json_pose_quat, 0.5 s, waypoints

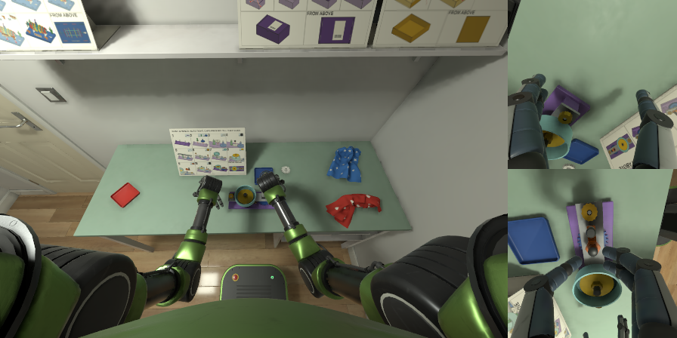R 519 -58 925, 0 0 -100, -100 0 0, 30, tips 0 -24 145, 12 23 146, -12 23 146. L 512 220 891, 0 0 -100, 82 58 0, 126, tips 0 75 145, 12 -74 147, -12 -74 147. Base. Head 0 57. Camera 103 1 1796, 54 0 -84, 0 -100 0
{"right": {"position": [0.519, -0.058, 0.925], "rotation": [0.001, 0.706, -0.708, 0.000], "gripper": 0.030, "thumb": [0.000, -0.024, 0.145], "index": [0.012, 0.023, 0.146], "middle": [-0.012, 0.023, 0.146]}, "left": {"position": [0.512, 0.220, 0.891], "rotation": [0.001, -0.461, -0.888, 0.001], "gripper": 0.126, "thumb": [0.000, 0.075, 0.145], "index": [0.012, -0.074, 0.147], "middle": [-0.012, -0.074, 0.147]}, "base": [0.000, 0.000, 0.000], "head": [0.001, 1.000]}

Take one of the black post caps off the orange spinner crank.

{"right": {"position": [0.521, -0.057, 0.894], "rotation": [0.000, 0.709, -0.705, 0.001]}, "head": [-0.004, 1.001]}
